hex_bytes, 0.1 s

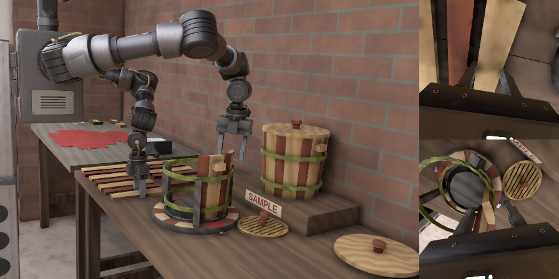R 86 302 1282, -6 100 2, 97 7 -24, 61. L -238 517 1481, 6 100 3, 52 0 -85, 49. Base. Camera 1311, 1 20 98, 100 -6 0

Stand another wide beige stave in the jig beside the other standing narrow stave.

7FF8017ED8008008001447FF80080B800800800A5F800800800
